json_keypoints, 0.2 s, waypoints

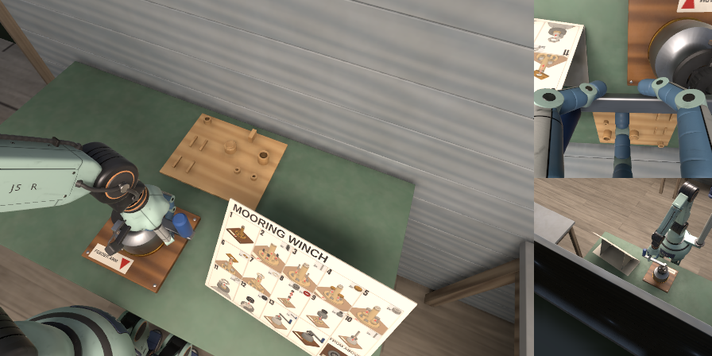R 305 -77 211, 11 -6 -99, 50 86 0, 36, tips 0 -29 145, 26 13 147, -18 9 145. Base. Camera 146 -375 867, 48 18 -86, 40 -92 4
{"arm": {"points": [292.3, -70.5, 330.6, 290.8, -101.7, 211.4, 319.2, -53.0, 211.6], "thumb": [0.0, -29.4, 144.9], "index": [25.5, 13.2, 146.9], "middle": [-18.0, 9.4, 144.8]}, "base": [0.0, 0.0, 0.000]}

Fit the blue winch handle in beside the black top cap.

{"arm": {"points": [292.4, -71.6, 329.6, 294.4, -96.7, 210.4, 315.8, -60.1, 210.6], "thumb": [0.0, -26.2, 144.1], "index": [18.1, 13.9, 145.1], "middle": [-3.8, 2.1, 137.6]}, "base": [0.0, -0.5, 0.000]}
